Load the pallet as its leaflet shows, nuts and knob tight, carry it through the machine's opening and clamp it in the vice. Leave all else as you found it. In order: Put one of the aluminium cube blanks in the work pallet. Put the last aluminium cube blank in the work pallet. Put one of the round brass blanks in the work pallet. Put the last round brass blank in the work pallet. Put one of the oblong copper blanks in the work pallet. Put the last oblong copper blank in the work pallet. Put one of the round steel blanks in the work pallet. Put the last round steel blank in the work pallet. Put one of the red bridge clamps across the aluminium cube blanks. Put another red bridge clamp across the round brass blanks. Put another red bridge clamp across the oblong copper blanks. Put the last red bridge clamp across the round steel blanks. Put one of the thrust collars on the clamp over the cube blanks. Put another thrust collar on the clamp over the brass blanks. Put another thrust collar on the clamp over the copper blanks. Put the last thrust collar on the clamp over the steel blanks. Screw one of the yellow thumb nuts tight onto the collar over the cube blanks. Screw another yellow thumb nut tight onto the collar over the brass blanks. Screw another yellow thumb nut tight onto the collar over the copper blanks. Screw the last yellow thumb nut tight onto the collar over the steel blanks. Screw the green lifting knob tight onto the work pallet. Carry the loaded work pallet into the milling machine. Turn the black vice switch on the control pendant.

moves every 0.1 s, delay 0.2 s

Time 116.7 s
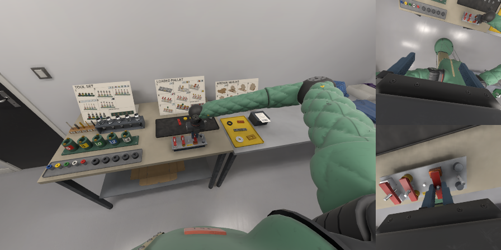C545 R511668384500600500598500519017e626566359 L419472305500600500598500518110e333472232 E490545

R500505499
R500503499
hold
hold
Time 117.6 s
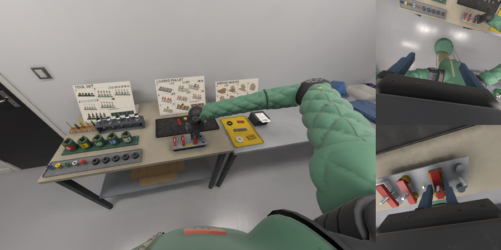C545 R511671384500600500598500519028e625568359 L419472305500600500598500518110e333472232 E490545

R501476499
R498469504
R493475514500499500500
R486488526500498500503
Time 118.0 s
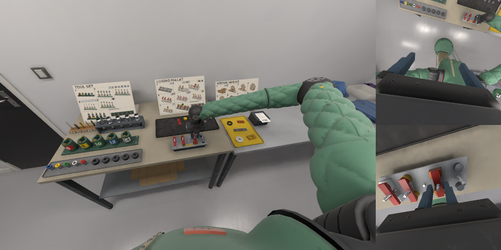C545 R511664384500600500598500519028e626564359 L420472305500600500598500518110e333472231 E490545

R481501537500498500500e469502516
R477511543500498500504e465507517
R476514544e461511517
R476514544501498500500
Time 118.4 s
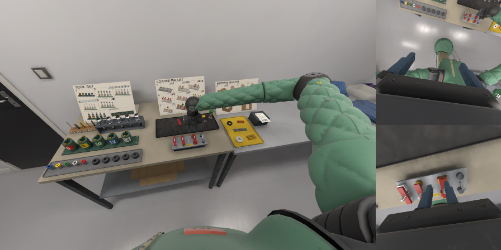C545 R505661395500600500598500521031e620563363 L419471305500600500598500518110e333472232 E490545

R477512544
R478511543501498501504
R477512543501498501500
R477513544501498500500
